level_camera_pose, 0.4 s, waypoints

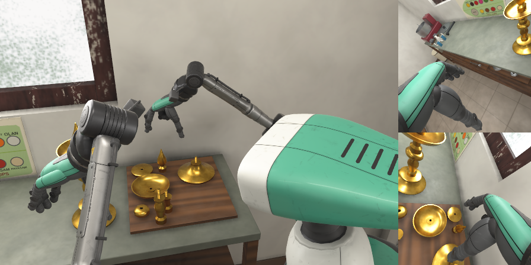R -113 556 977, 2 100 0, -92 2 39, 96, tips 15 -11 123, 23 106 124, 6 106 125, -10 40 67, -21 39 60. L -220 431 488, 0 100 0, 94 0 -35, 96, tips 15 12 123, 21 -106 124, 4 -106 125, -13 -107 122, -28 -104 102. Base. Camera 1568, 0 50 87, 100 1 0
R472639494502600500408502539096t500500500i500500500m500500500r500500500l500500500 L445608372500600500594500465096t500500500i500500500m500500500r500500500l500500500 B500500500

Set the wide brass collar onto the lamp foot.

R447665516502600500410501544096t500501500i500499500m500498500
